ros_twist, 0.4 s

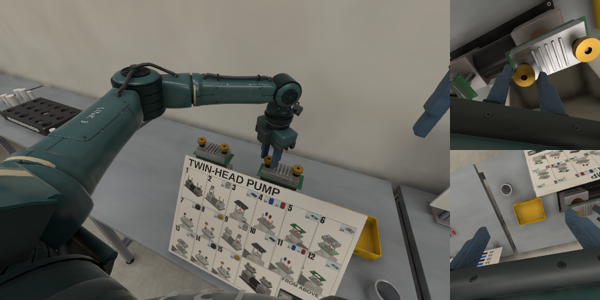R 394 -136 477, 0 0 -100, 0 100 0, 110. L 534 127 218, 0 1 -100, -57 -82 0, 37. Base. Head 29 40. Camera 104 41 605, 67 37 -64, 48 -88 0

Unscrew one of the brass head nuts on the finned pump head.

right_twist: {linear: {x: 0.000, y: 0.000, z: 0.000}, angular: {x: 0.00, y: 0.00, z: 0.00}}
right_gripper: {position: 0.110}
left_twist: {linear: {x: 0.000, y: 0.000, z: 0.000}, angular: {x: 0.00, y: 0.00, z: 0.06}}
left_gripper: {position: 0.000}
cmd_vel: {linear: {x: 0.000, y: 0.000}, angular: {z: 0.000}}
head: {pan: 0.00, tilt: 0.00}
